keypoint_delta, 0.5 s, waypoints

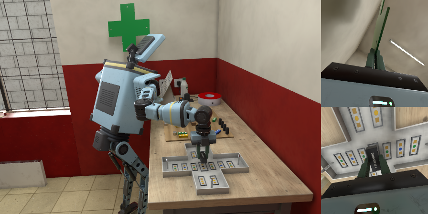R 173 577 967, 0 100 0, 100 0 4, 27. L -250 158 2079, 3 -100 7, -32 -8 -95, 4. Base. Camera 635, -1 32 95, 100 5 0

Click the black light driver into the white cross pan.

R500509500526501501473501499 L499499500502500504500499495
